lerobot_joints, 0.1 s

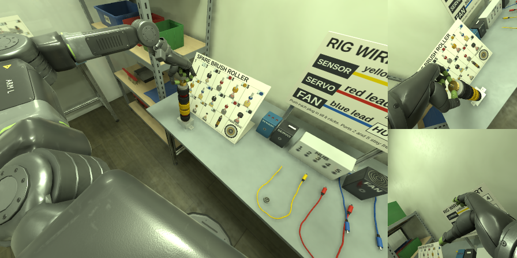R joints 153 25 145 128 112 96 85, 411 -297 438, 46 89 0, 82 -42 39, 96, tips 15 -12 123, 21 106 124, 4 106 125, -13 107 122, -28 104 102. L joints 113 72 -112 96 107 -53 -18, 485 357 255, 0 0 -100, -80 60 0, 13, tips 18 -27 107, 17 -65 109, 7 -45 63, -10 -42 56, -22 -42 51. Torso joints 386. Base. Head 31 52. Camera 56 40 622, 53 32 -79, 52 -85 0
{"right_j1.pos": 152.8, "right_j2.pos": 24.8, "right_j3.pos": 144.7, "right_j4.pos": 128.4, "right_j5.pos": 111.9, "right_j6.pos": 95.9, "right_j7.pos": 85.0, "right_grip.pos": 100, "right_thumb_x.pos": 15.0, "right_thumb_y.pos": -12.0, "right_thumb_z.pos": 123.1, "right_index_x.pos": 21.1, "right_index_y.pos": 105.6, "right_index_z.pos": 124.2, "right_middle_x.pos": 4.0, "right_middle_y.pos": 106.2, "right_middle_z.pos": 125.3, "right_ring_x.pos": -12.5, "right_ring_y.pos": 106.7, "right_ring_z.pos": 121.6, "right_little_x.pos": -28.1, "right_little_y.pos": 104.4, "right_little_z.pos": 102.2, "left_j1.pos": 112.6, "left_j2.pos": 72.1, "left_j3.pos": -112.3, "left_j4.pos": 96.2, "left_j5.pos": 107.1, "left_j6.pos": -52.9, "left_j7.pos": -18.1, "left_grip.pos": 13, "left_thumb_x.pos": 17.8, "left_thumb_y.pos": -27.2, "left_thumb_z.pos": 107.3, "left_index_x.pos": 17.5, "left_index_y.pos": -64.8, "left_index_z.pos": 108.5, "left_middle_x.pos": 6.5, "left_middle_y.pos": -44.8, "left_middle_z.pos": 63.0, "left_ring_x.pos": -9.8, "left_ring_y.pos": -42.2, "left_ring_z.pos": 56.3, "left_little_x.pos": -22.0, "left_little_y.pos": -41.7, "left_little_z.pos": 51.3, "t1.pos": 386.0, "forward.pos": 0.0, "left.pos": 0.0, "turn_left.pos": 0.0, "pan.pos": 31.4, "tilt.pos": 51.7}

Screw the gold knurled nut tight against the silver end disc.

{"right_j1.pos": 152.9, "right_j2.pos": 24.7, "right_j3.pos": 144.7, "right_j4.pos": 128.4, "right_j5.pos": 111.9, "right_j6.pos": 95.9, "right_j7.pos": 85.0, "right_grip.pos": 100, "right_thumb_x.pos": 14.9, "right_thumb_y.pos": -11.9, "right_thumb_z.pos": 123.1, "right_index_x.pos": 21.1, "right_index_y.pos": 105.6, "right_index_z.pos": 124.3, "right_middle_x.pos": 3.9, "right_middle_y.pos": 106.2, "right_middle_z.pos": 125.3, "right_ring_x.pos": -12.6, "right_ring_y.pos": 106.7, "right_ring_z.pos": 121.6, "right_little_x.pos": -28.1, "right_little_y.pos": 104.3, "right_little_z.pos": 102.2, "left_j1.pos": 106.1, "left_j2.pos": 67.4, "left_j3.pos": -106.5, "left_j4.pos": 84.1, "left_j5.pos": 124.5, "left_j6.pos": -64.1, "left_j7.pos": -51.7, "left_grip.pos": 0, "left_thumb_x.pos": 19.8, "left_thumb_y.pos": -52.3, "left_thumb_z.pos": 93.7, "left_index_x.pos": 23.1, "left_index_y.pos": -40.3, "left_index_z.pos": 92.1, "left_middle_x.pos": 6.5, "left_middle_y.pos": -44.3, "left_middle_z.pos": 63.0, "left_ring_x.pos": -9.9, "left_ring_y.pos": -41.8, "left_ring_z.pos": 56.7, "left_little_x.pos": -21.4, "left_little_y.pos": -41.0, "left_little_z.pos": 51.9, "t1.pos": 385.9, "forward.pos": -0.1, "left.pos": 0.1, "turn_left.pos": 0.0, "pan.pos": 31.6, "tilt.pos": 51.6}
